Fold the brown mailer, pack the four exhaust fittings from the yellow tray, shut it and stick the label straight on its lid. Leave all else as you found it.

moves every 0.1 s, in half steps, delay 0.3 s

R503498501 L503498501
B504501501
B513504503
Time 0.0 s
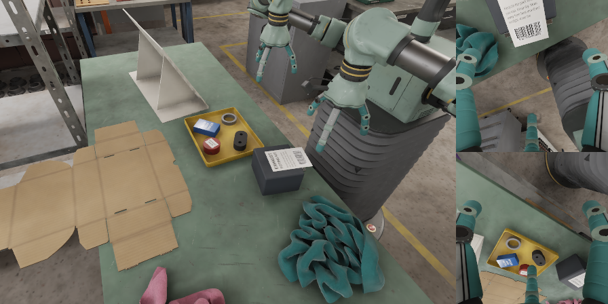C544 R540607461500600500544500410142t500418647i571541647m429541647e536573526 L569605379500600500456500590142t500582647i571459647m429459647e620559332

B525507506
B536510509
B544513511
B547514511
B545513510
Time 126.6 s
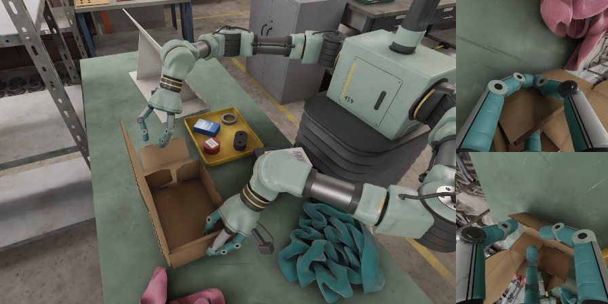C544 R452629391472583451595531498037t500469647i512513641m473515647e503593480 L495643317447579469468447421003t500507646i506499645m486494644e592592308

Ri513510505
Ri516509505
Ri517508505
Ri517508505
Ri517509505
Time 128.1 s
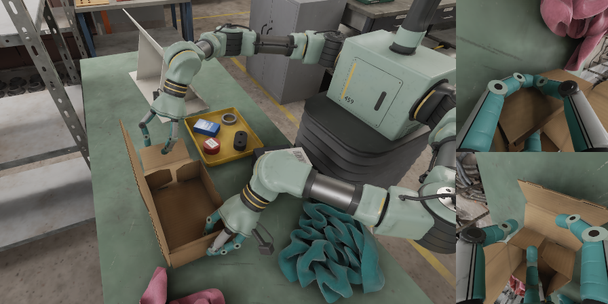C544 R455627385469586459594535501054t500469647i537522649m473515647e503588472 L495643317447579470468448421003t500507646i506499645m486494644e592592308

R499488565481558494500
R501498569475568490500t500498500i501501500m498501500
R502508566471570486500
R502514564470570484500t500498500i502501500m498501500
R504522558466570481500m499501500
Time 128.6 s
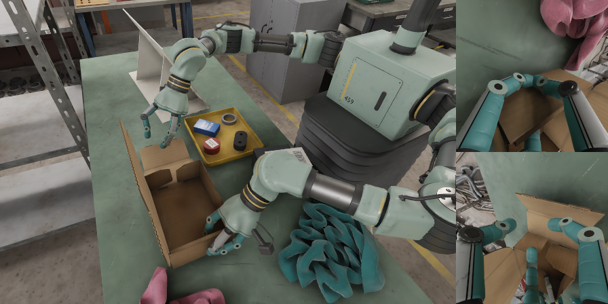C544 R455625393461583461592533477052t500466647i529517647m471517647e503589482 L495643317447579470468448421003t500507646i506499645m486494644e592592308

R506530553464568478500t500498500i502501500m498501500
R507538546462566477500m499501500
R510542538460562473500
R512550519454556469500
R515548499450546467500
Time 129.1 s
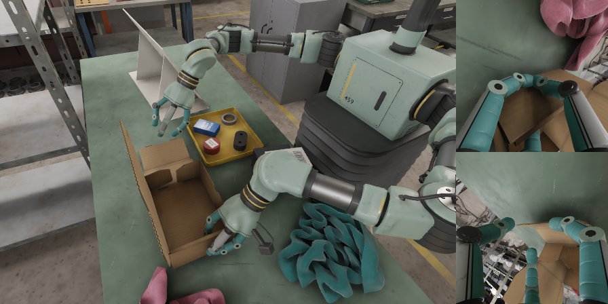C544 R455629404453580464574514434056t500464647i531518647m469518647e504595491 L495643317447579470468448421003t500507646i506499645m486494644e592592308

R514524484454534469500
R514498473463522474500
R514486462474506484500e497512486
R520494450488492493500
R521508443499478503500
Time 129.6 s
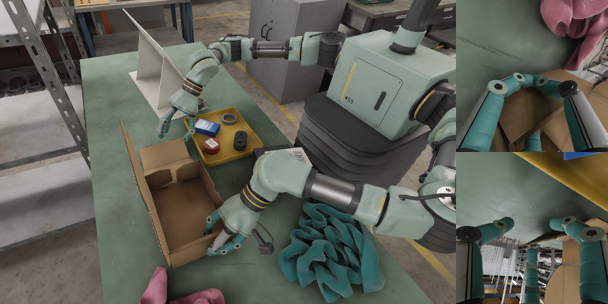C544 R458638407455577455542473413058t500463647i532518647m468518647e507608498 L495643317447579469468448421003t500507646i506499645m486494644e592592308

R521518443510468511500t500498500i502502500m498501500
R513520449515464517500i502503500
R512514456517464521500t500501500i501502500m500501500
R514500460516468523500t500501500i500503500
R521484456514470524500t500504500i497502500m503499500
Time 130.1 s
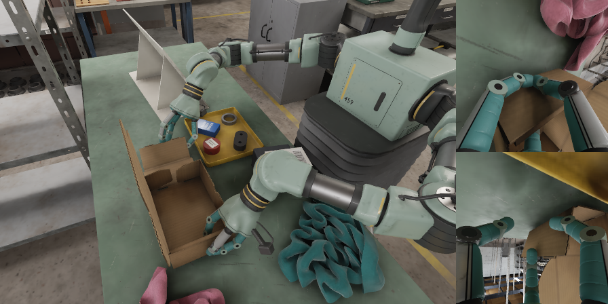C544 R461638398461576447546467418058t500463647i532518647m468518647e506609494 L495643317447579469468448421003t500507646i506499645m486494644e591592308

R524472454515472526500t500506499i492499499m508496498
R528466453518470527500t500512497i484497497m515492496
R530464452521468530500t500519494i476494492m523487491
R531464454525464532500t500517494i479496493m520488492
R530466456528460535500t500494503i509509505m492504504
